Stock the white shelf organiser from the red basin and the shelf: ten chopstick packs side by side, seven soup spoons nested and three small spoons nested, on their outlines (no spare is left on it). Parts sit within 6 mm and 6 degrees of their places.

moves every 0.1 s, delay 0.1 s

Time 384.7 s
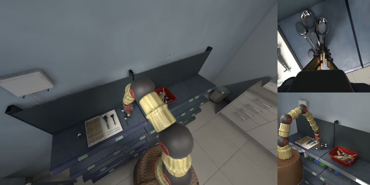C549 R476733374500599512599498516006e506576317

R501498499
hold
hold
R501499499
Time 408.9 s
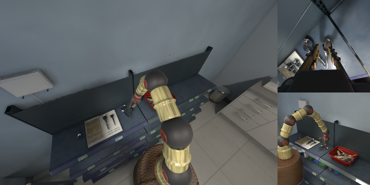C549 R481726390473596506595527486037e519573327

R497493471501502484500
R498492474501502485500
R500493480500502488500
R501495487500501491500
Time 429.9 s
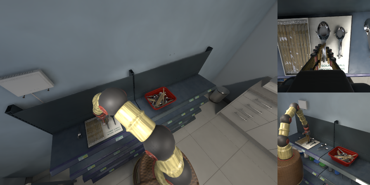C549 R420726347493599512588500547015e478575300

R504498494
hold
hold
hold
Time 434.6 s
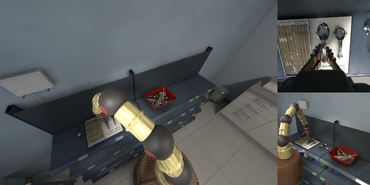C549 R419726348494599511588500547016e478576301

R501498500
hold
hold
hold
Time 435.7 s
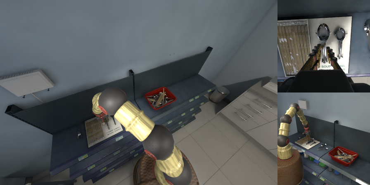C549 R419726348494599511588500547016e478576301

hold
hold
R501498499500500501494
hold
R501498500
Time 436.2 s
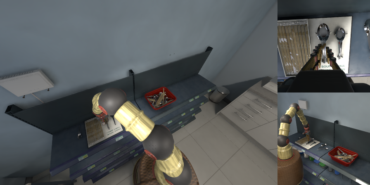C549 R419726348494599511588500547016e478576301

R500498501
R500498502
R500498502
hold
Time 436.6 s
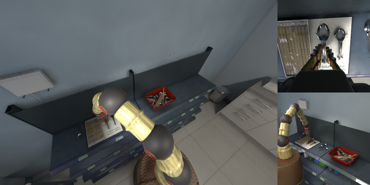C549 R418726349493599511588501547015e478576302

hold
hold
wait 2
R501498499501500500510
hold
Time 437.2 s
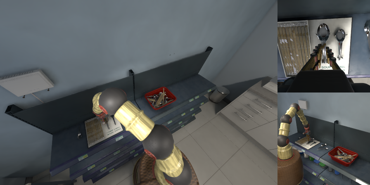C549 R418726349493599512588500547015e478576302

R501498499500500500500
hold
hold
R502498499
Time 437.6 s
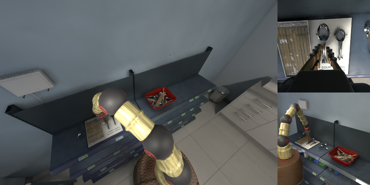C549 R418726349494599511588500547026e478576302

hold
hold
R502499498
R503500496500499500500
R503500495499498499500
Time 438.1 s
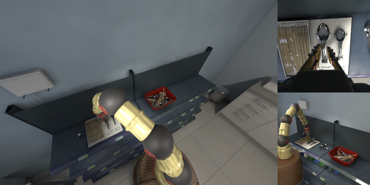C549 R419727349494599511588500547026e478576302

R503501496499498499500
R502502497
R502503497
R502503498
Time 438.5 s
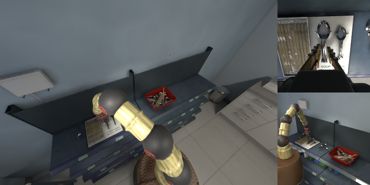C549 R419728348494599510587500549026e477577302

R502503498
R502503498
R502503498
R502502499
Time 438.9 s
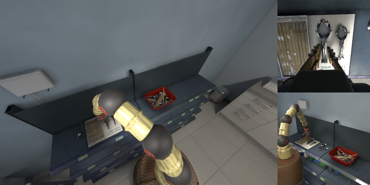C549 R419730347495599510587500549026e476578302

R501500499
hold
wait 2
R502498499500499501500
R502499499500499502488
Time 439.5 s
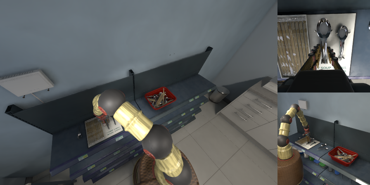C549 R419731347494599510587500549025e476579302

hold
hold
hold
hold
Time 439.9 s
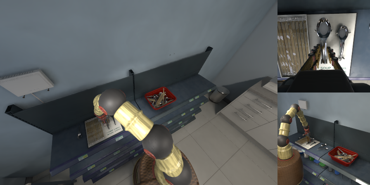C549 R419731347493599510587501549025e477579303

hold
hold
R501498499500500500496
hold
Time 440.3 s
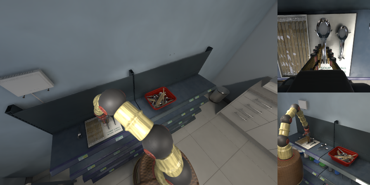C549 R419731347493599510587501549015e477579303

hold
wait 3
R502499497
R504499495
R505499494
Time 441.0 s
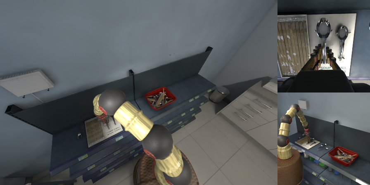C549 R419731347493599510587501549015e477578302

R504499494
R503499496
hold
R501499500
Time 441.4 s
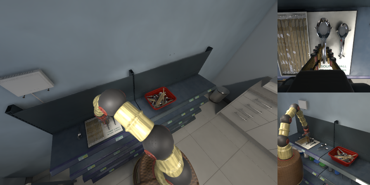C549 R420731345493599510587501549015e477578302

hold
R500498502
hold
hold
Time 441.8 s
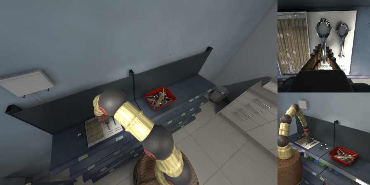C549 R420731346493599510587501549015e477578302

hold
hold
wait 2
R500499500
hold
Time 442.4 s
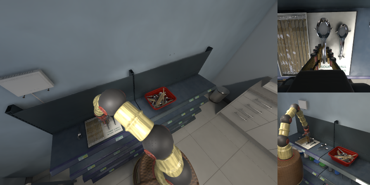C549 R420731346493599510587501549015e477578302

R500499501
hold
hold
hold
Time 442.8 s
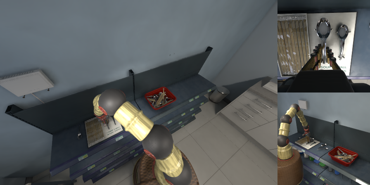C549 R420731347493599510587501549015e476578302

hold
R502498498
R503498497
R504499495
R503498495
hold
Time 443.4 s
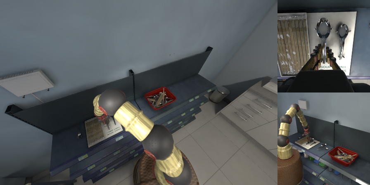C549 R420731345493599510587501549015e477578301

R502497499
hold
R501496500
hold
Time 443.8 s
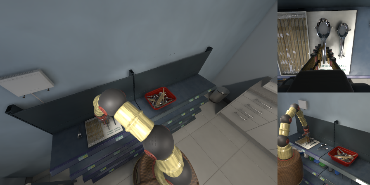C549 R421731345493599510587501549015e477578302

R500497500
hold
R500498501
hold
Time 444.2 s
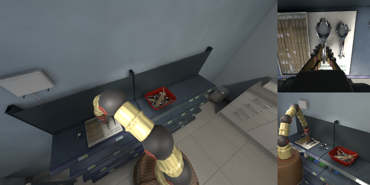C549 R420731345493599510587501549015e477578302

R501498500
hold
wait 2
R502498499500500500510
R502498499500500500506
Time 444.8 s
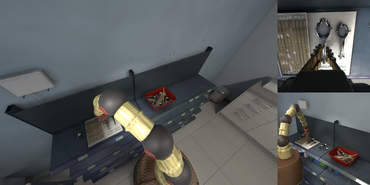C549 R420731346493599510587501549015e477578302

hold
hold
R501498499
hold
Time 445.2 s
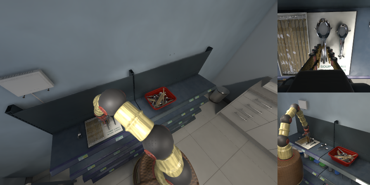C549 R420731346493599510587501549021e477578302

hold
R501496499
hold
R502496499
R502498499
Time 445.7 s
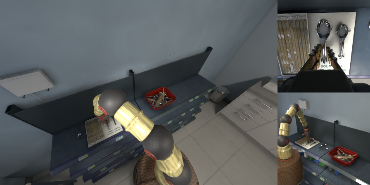C549 R420730346493599510587501549021e477577302

R501498499500500500492
hold
hold
hold
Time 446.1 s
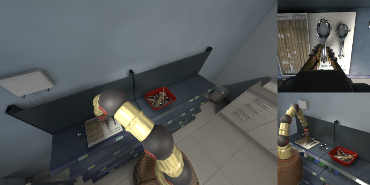C549 R420730346493599510587501549021e477577302

R502498499
hold
R502498500501500500496
hold
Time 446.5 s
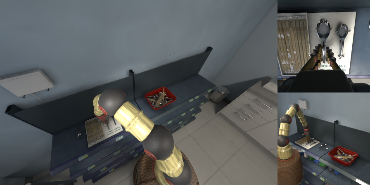C549 R420730346493599510587501549015e477577302

R501498499
R501497499
hold
hold
R501497500
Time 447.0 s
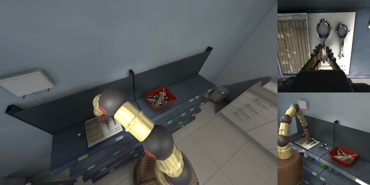C549 R420730346493599510587501549015e477577301

hold
R500497501
hold
R501498500
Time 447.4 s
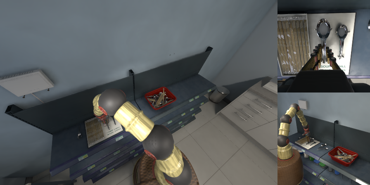C549 R420730346493599510587501549015e477577302

hold
R501499499
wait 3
R502498499500500501510
R502498499500500501506
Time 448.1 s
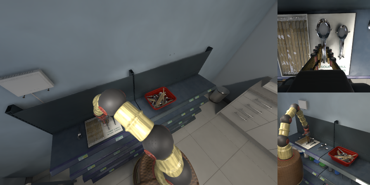C549 R420730347493599511587501549015e477578302

hold
R501498500500500500500
hold
hold
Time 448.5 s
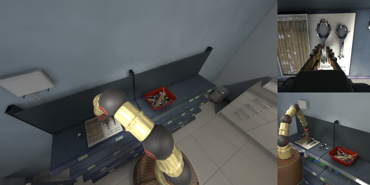C549 R420730347493599510587501550021e477578302

R502497499
R502496499
R501495499
hold
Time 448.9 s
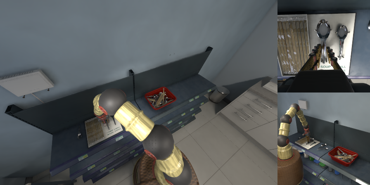C549 R420730347493599510587501549021e477577302

R501498499
hold
hold
hold
